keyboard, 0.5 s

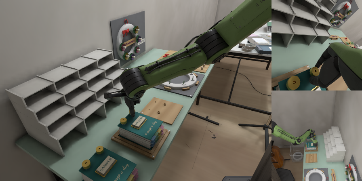R -35 437 547, 5 100 4, -10 -4 99, 13, tips 16 27 124, 15 67 125, 7 44 63, -10 43 56. Base. Camera 518, -3 53 85, 100 5 0

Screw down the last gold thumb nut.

> a2 s1 i7 q54 l6 z2 thumb -1 -1 0 index 0 1 0 middle 0 -1 9 ring 0 -1 7
